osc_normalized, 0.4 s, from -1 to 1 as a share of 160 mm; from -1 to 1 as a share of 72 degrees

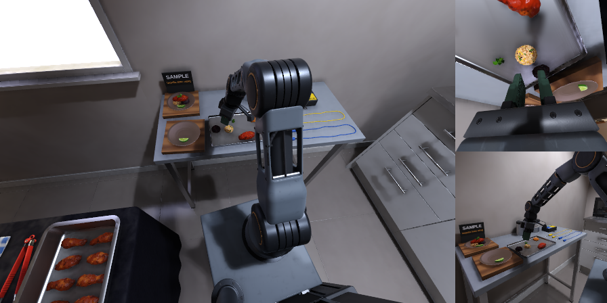R 551 -8 76, 11 19 -98, -76 65 4, 25. Base. Camera 8 146 645, 54 -16 -83, -28 -96 0

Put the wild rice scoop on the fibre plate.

[0.000, -0.034, -0.027, 0.003, -0.002, -0.004, 0.46, 0.000, 0.000, 0.000]
